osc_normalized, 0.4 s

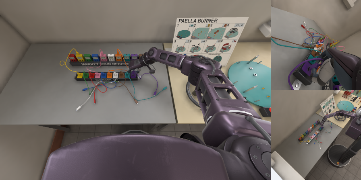R 541 14 850, 10 14 -99, -3 99 13, 7, tips 15 25 91, 15 50 93, 6 38 53, -8 36 47, -18 35 43. Base. Head 0 63. Camera 114 -3 1434, 45 0 -89, 0 -100 0

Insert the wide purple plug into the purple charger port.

[0.004, -0.002, -0.024, 0.000, 0.000, 0.000, 1.00, 0.000, 0.000, 0.000, 0.000, 0.000, 0.000, 0.000, 0.000, 0.000, 0.000, 0.000, 0.000, 0.000, 0.000, 0.000, 0.000, 0.000, 0.000, 0.000, 0.000]
